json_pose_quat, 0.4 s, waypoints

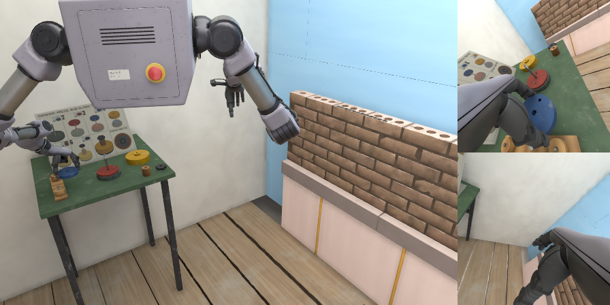R 446 -250 1159, 4 -1 -100, 100 -2 4, 96, tips 15 -12 123, 26 105 124, 5 106 125, -16 106 122, -40 102 103. L 356 463 950, -1 0 -100, -81 59 1, 77, tips 14 -2 125, 25 -96 127, 5 -94 126, -12 -41 58, -27 -38 53. Base. Camera -888 -205 1607, 90 -2 -44, -4 -100 -4
{"right": {"position": [0.446, -0.250, 1.159], "rotation": [0.018, 0.713, 0.700, 0.010], "gripper": 0.096, "thumb": [0.015, -0.012, 0.123], "index": [0.026, 0.105, 0.124], "middle": [0.005, 0.106, 0.125], "ring": [-0.016, 0.106, 0.122], "little": [-0.040, 0.102, 0.103]}, "left": {"position": [0.356, 0.463, 0.950], "rotation": [0.002, 0.455, -0.891, -0.002], "gripper": 0.077, "thumb": [0.014, -0.002, 0.125], "index": [0.025, -0.096, 0.127], "middle": [0.005, -0.094, 0.126], "ring": [-0.012, -0.041, 0.058], "little": [-0.027, -0.038, 0.053]}, "base": [0.000, 0.000, 0.000]}

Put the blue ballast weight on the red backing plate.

{"left": {"position": [0.416, 0.402, 0.986], "rotation": [0.001, 0.537, -0.843, -0.001], "gripper": 0.062, "thumb": [0.018, -0.049, 0.116], "index": [0.023, -0.079, 0.129], "middle": [0.005, -0.070, 0.122], "ring": [-0.011, -0.041, 0.057], "little": [-0.027, -0.039, 0.051]}}
